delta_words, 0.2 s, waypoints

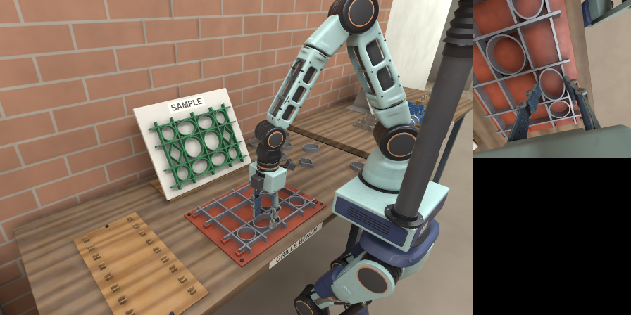R 89 601 719, 0 100 0, 66 0 -75, 57. Base. Camera 650, 0 48 88, 100 0 0

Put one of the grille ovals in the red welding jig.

R ccw 1 open 16 B500500500
